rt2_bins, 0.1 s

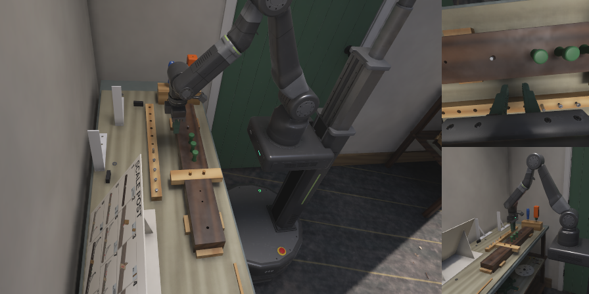R 503 -29 103, 0 0 -100, 0 100 0, 24. Base. Camera 645 829 871, -27 -67 -69, -96 21 17

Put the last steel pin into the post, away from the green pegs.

0 142 138 126 128 128 128 200 128 128 128
